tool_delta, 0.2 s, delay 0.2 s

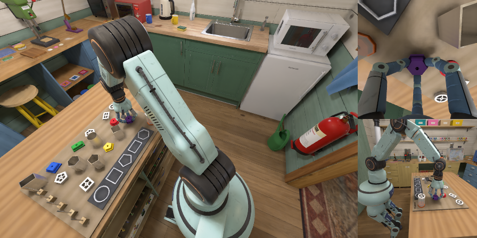R -294 623 498, 0 100 0, -98 0 19, 36, tips 0 -27 146, 23 13 147, -22 13 146. Base. Camera 669, 0 78 62, 100 0 0

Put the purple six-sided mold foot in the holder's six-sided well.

R515478458500500495485t500510496i487492494m513492494 B500500500
